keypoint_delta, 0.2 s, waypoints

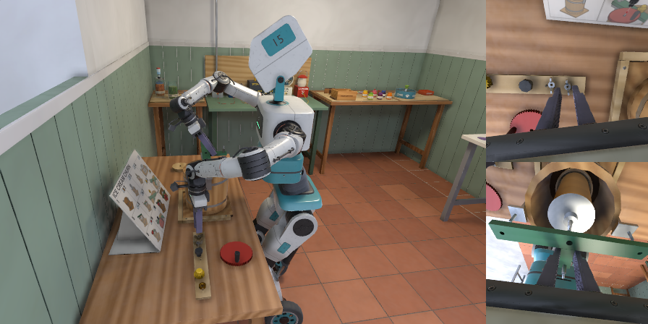R -118 535 1256, 53 84 9, -18 1 98, 27. L -153 754 981, 0 100 0, -34 0 94, 24. Base. Camera 823, 2 42 91, 100 -4 0

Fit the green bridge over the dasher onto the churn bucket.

R499507499496500528506500474 L501510501
